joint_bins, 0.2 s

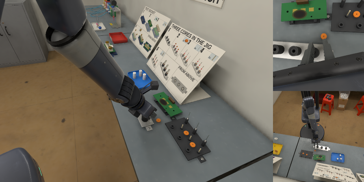R joints -14 49 100 -113 11 -61, 581 94 59, 59 -3 -81, 6 -99 8, 24. Torso joints 530. Base. Camera 288 -196 516, 46 62 -64, 82 -57 3

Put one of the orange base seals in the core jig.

143 128 122 126 96 101 56 128 128 128 128
